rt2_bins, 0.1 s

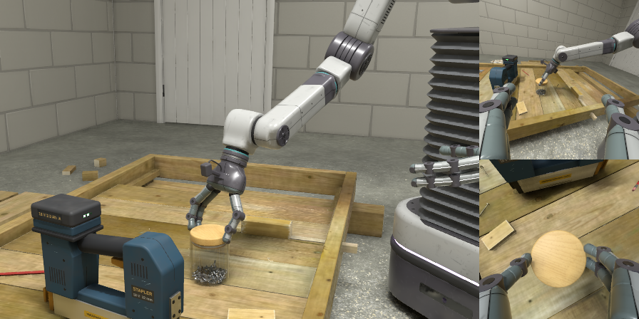R 694 -252 256, 43 16 -89, 35 -94 0, 77, tips 0 -49 145, 12 45 146, -12 45 146. L 440 92 459, 38 -91 -18, -91 -40 10, 126, tips 0 75 145, 12 -74 147, -12 -74 147. Camera 1117 634 658, -47 -85 -24, -88 48 2

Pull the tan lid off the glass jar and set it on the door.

0 128 128 130 128 128 128 130 128 128 128 128 128 128 128 128 128 128 128 128 128 128 128 0 128 128 128 128 128 128 128 128 128
